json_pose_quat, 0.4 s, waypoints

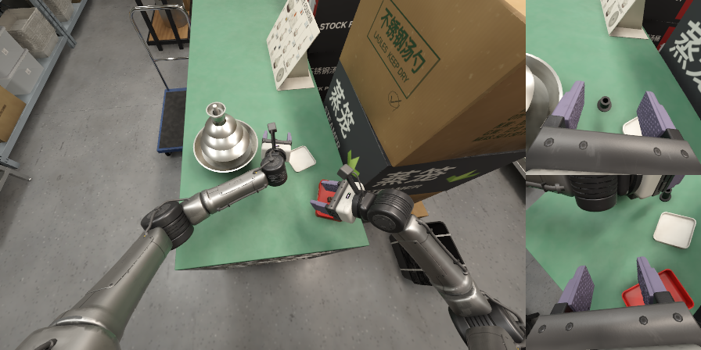R 424 -155 177, 39 66 -64, 86 -50 1, 60. L 656 -22 126, 94 -4 -33, -4 -100 0, 72. Base. Camera 221 4 716, 43 3 -90, 6 -100 0
{"right": {"position": [0.424, -0.155, 0.177], "rotation": [0.208, -0.785, -0.453, -0.369], "gripper": 0.060}, "left": {"position": [0.656, -0.022, 0.126], "rotation": [0.013, 0.814, -0.017, 0.580], "gripper": 0.072}, "base": [0.000, 0.000, 0.000]}

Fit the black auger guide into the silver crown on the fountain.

{"right": {"position": [0.423, -0.154, 0.177], "rotation": [0.209, -0.784, -0.453, -0.369]}, "left": {"position": [0.687, -0.021, 0.073], "rotation": [0.008, 0.814, -0.009, 0.580]}}
